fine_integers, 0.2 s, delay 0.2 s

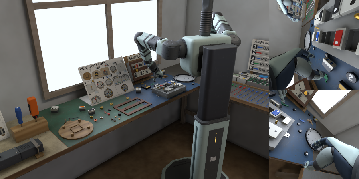R 439 -197 114, 0 1 -100, 100 1 0, 54, tips 13 6 104, 20 72 105, 6 73 105, -8 34 55. L 546 85 69, 42 6 -90, -14 99 0, 34, tips 13 -10 105, 13 -76 107, 5 -37 62, -8 -34 55. Base. Camera -1175 841 800, 87 -28 -40, -31 -95 -2
43865,-19692,11391,-22120,-22244,-41,5386,1281,588,10400,2018,7203,10517,573,7265,10494,-823,3370,5534,54570,8524,6879,-1910,26933,466,3359,1252,-1003,10461,1262,-7562,10734,498,-3683,6175,-816,-3379,5482,0,0,0

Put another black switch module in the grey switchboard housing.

43853,-19701,11390,-22119,-22244,-49,5376,1300,596,10403,2014,7256,10515,571,7246,10491,-826,3369,5544,54507,8493,6392,-1971,26855,157,3889,1255,-701,10456,1259,-7462,10566,494,-3719,6231,-812,-3375,5554,0,-6,-2
